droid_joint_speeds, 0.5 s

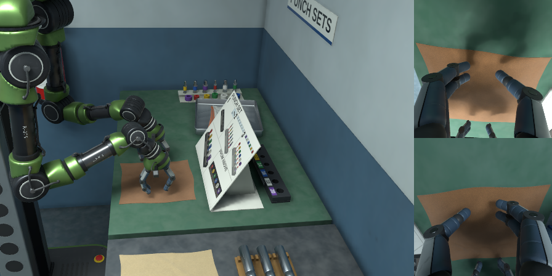R joints -21 -13 121 -14 -71 -160, 422 -119 862, 0 0 -100, -100 -1 0, 44, tips 0 -31 146, 12 31 147, -12 30 147. L joints -30 -10 119 -20 -74 -150, 418 66 861, 0 0 -100, 100 1 0, 45, tips 0 31 146, 12 -31 147, -12 -31 147. Torso joints 644. Base. Camera 380 -1304 1798, 15 84 -52, 99 -15 4

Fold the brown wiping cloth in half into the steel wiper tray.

[0.01, 0.00, -0.04, 0.00, 0.04, 0.00, 0.65, 0.000, 0.000, 0.000, 0.000, 0.000, 0.000, 0.000, 0.000, 0.000, 0.00, -0.01, -0.03, -0.01, 0.04, 0.02, 0.65, 0.000, 0.000, 0.000, 0.000, 0.000, 0.000, 0.000, 0.000, 0.000, 0.000, 0.000, 0.000, 0.000]
